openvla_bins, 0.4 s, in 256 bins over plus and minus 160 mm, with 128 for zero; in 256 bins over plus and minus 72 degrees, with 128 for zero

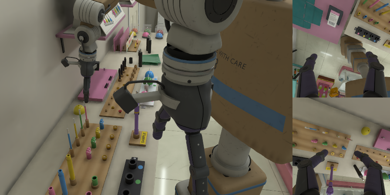R -225 -21 902, -16 79 59, -12 -61 78, 70, tips 0 -44 146, 0 43 146. L 44 99 356, -3 85 52, -32 -50 80, 126, tips 0 75 146, 0 -74 147. Base. Camera 677, 3 -85 -52

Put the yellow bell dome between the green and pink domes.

98 115 190 127 150 154 143 128 128 128 128 128 128 128 128 128 128 128 128 255 128 128 128 128 128 128 128 128 128
